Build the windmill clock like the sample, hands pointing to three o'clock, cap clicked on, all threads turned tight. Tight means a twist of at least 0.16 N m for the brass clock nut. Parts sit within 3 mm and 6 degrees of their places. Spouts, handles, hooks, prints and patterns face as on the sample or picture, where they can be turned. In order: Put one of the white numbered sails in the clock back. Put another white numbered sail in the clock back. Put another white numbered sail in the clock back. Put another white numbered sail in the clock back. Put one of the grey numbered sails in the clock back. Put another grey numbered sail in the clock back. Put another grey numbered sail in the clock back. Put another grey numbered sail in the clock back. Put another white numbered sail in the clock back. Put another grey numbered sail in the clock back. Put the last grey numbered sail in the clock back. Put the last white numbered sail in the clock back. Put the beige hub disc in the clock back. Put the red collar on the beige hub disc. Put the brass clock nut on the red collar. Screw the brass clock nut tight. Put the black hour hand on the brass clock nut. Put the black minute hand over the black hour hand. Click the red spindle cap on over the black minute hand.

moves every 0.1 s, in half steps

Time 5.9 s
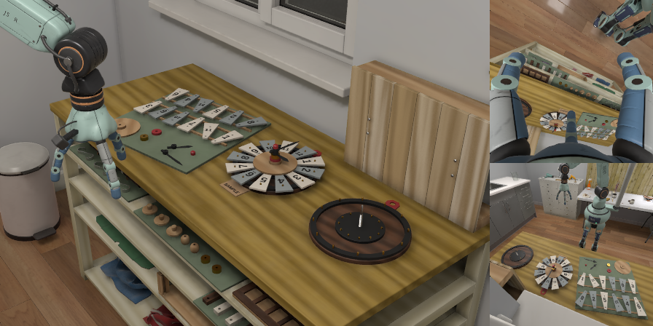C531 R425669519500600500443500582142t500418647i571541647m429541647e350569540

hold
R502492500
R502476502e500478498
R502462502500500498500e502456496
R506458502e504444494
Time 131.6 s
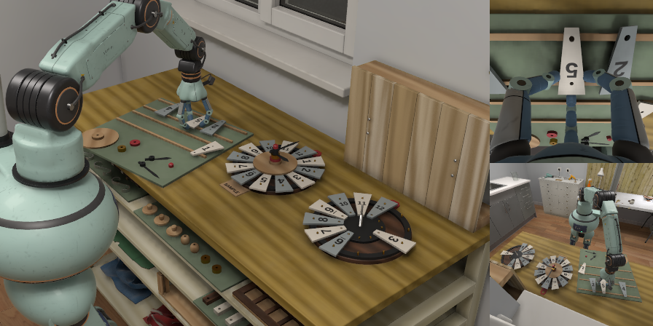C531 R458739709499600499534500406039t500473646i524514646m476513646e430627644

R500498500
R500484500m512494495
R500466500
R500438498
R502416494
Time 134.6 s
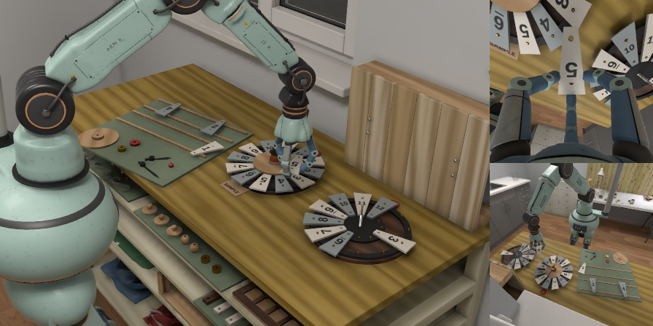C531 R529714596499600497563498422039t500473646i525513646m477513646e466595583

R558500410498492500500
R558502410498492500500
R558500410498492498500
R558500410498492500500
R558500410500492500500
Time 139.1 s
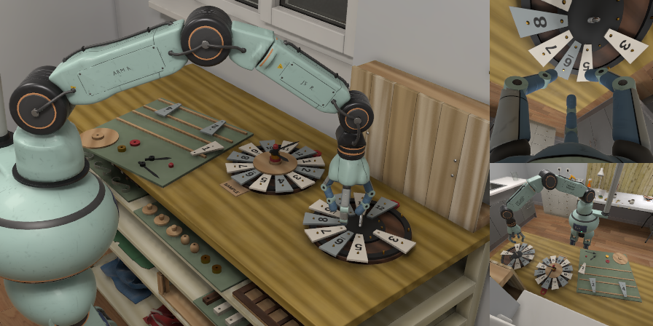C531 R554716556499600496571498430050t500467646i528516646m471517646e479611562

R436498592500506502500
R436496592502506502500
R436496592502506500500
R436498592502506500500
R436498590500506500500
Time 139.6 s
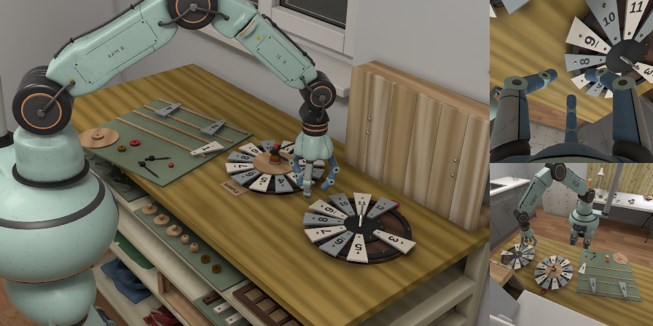C531 R538716579499600496568497426050t500466646i528516646m471517646e470598575

R436498592500508500500
R436498590502508500500
R436498592502506502500
R436496590502506502500
R436498590502506500500
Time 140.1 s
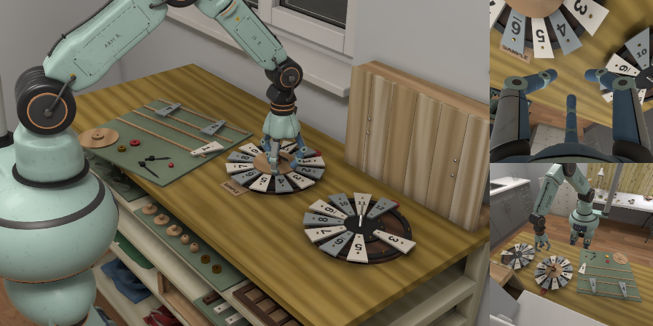C531 R519715606499600496562498422050t500466646i528516646m471517646e461591588

R436498590502506500500
R436498592502506500500
R436496592502506500500
R436498592500506502500
R436498592500506502500
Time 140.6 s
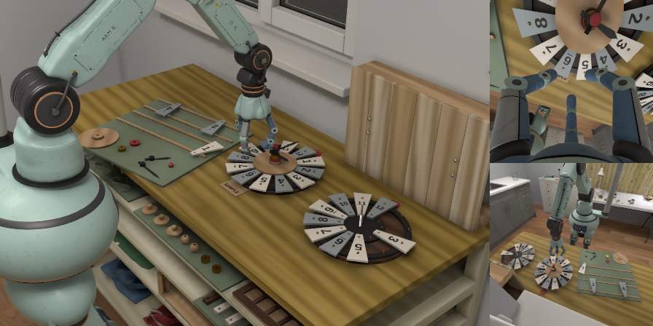C531 R502714631499600497557498418050t500466646i528516646m471517646e452588601

R436498592502506500500
R436498590502508500500
R434498591502508500500
R436498592502506500500
R436498590502506500500
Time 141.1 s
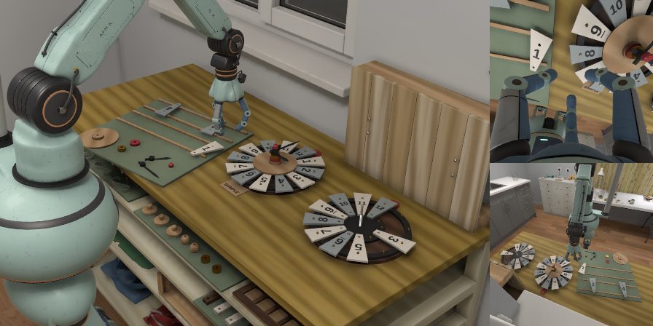C531 R484714657500600497552498415050t500466646i528516646m471517646e443589614

R436498590502506500500
R436498590502506500500
R434498591502506502500
R436498590502506502500
R436496590502506500500
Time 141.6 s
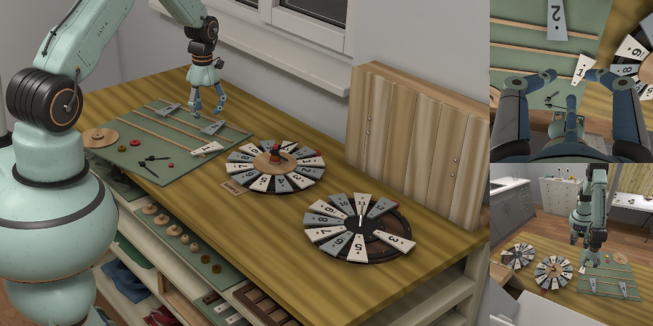C531 R467713681499600498547499412050t500466646i528516646m471517646e434594626

R436498592502506500500
R436498592502506500500
R436498592502508500500
R436498590502508500500
R437498588502506500500
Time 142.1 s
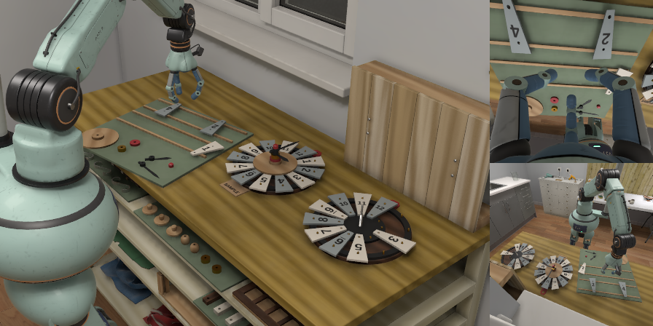C531 R449712707500600499541499409050t500466646i528516646m471517646e424605638

R436498590502506500500
R436504590502506500500
R443528580502506500500
R453554566
R470580543502502500500
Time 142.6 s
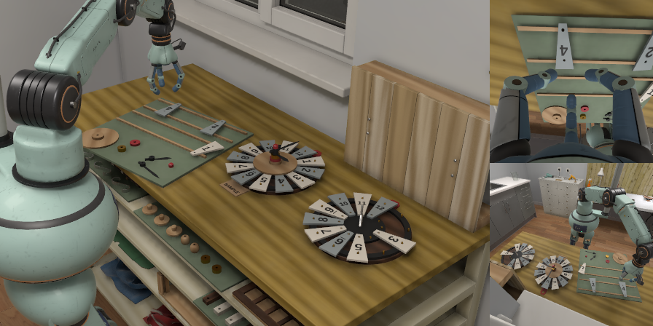C531 R434718729500600499536499407050t500466646i528516646m471517646e415627649

R487590520
R500574504
R502546500
R502522500
hold
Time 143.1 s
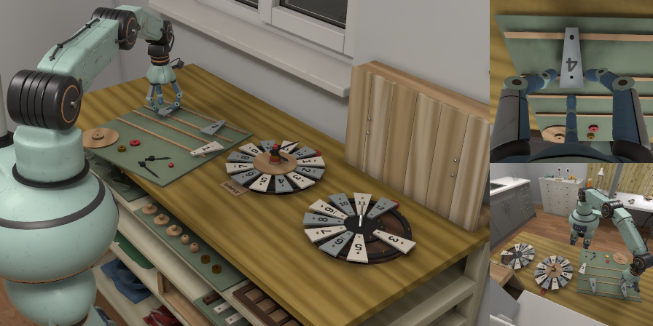C531 R432734731500600500536500407050t500466646i528516646m471517646e414641652

hold
R500500500
R500502500
R500512500
R500522498
R500522498
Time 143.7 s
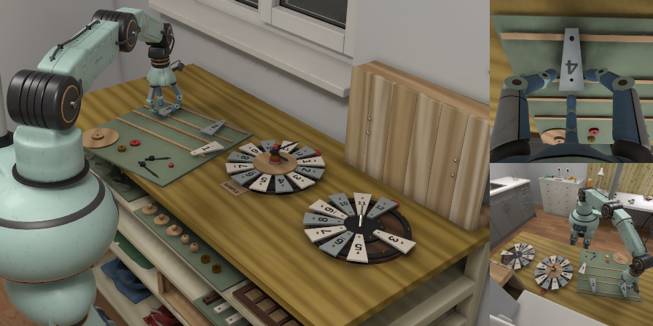C531 R432737731500600500536500407050t500466646i528516646m471517646e414643652

R500516500
hold
hold
hold
Rt500504500i497498500m504498500
hold
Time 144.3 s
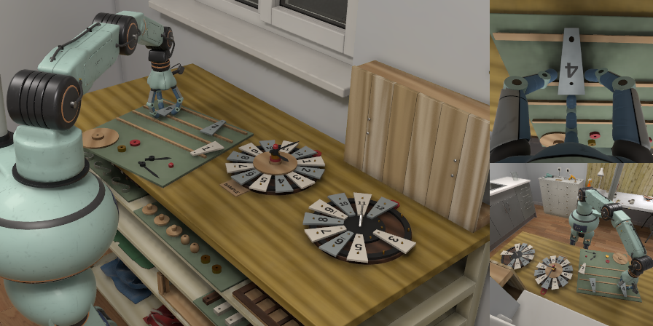C531 R432739731500600500536500407049t500467646i528516646m472517646e414645652

Rt500504500
Rt500504500i497498500m504498500
Rt500502499m503498499
Rt500506498i492496497m508495497
Rt500509497i487493495m512492495
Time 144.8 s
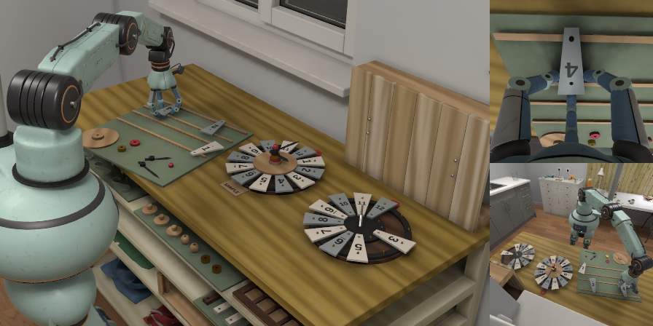C531 R432739731500600500536500407041t500471646i525514646m476514646e414645652

Rt500510497m512493495
hold
hold
R502494500
R502482500i489492496
R500464500
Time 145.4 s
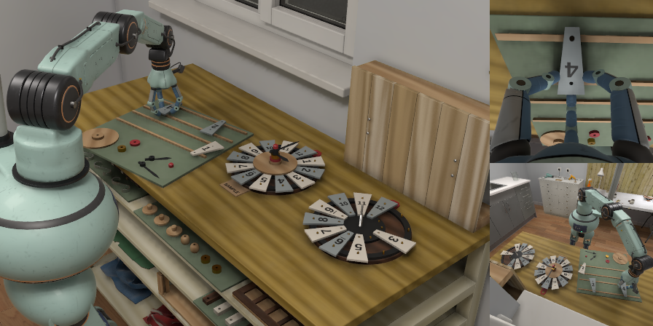C531 R433737731500600500536500407039t500472646i524514646m477514646e415643652

R498442500
R500428500
R500424500498500500500
R500434500
R500456500
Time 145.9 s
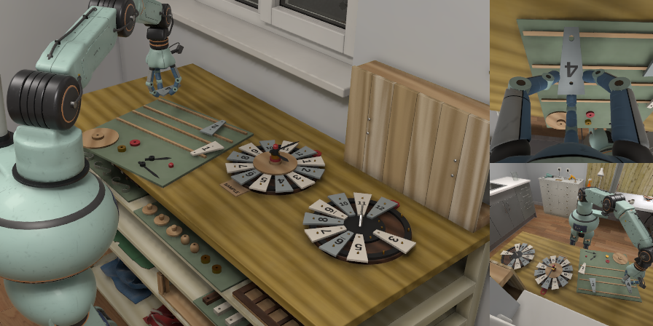C531 R432721731500600500536500407039t500472646i524514646m477514646e414631651

R500476500
R500490500
hold
hold
hold
B500495500
